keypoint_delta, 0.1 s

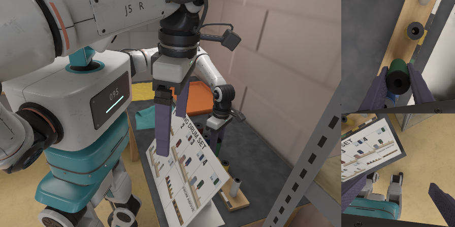R 18 276 358, 0 100 0, -29 0 -96, 128. L 220 605 662, 4 100 -3, -67 0 -75, 37. Base. Camera 714, 3 55 83, 100 -5 0

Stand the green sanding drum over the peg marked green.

R500500500 L500527500505499506496499496 B500500500
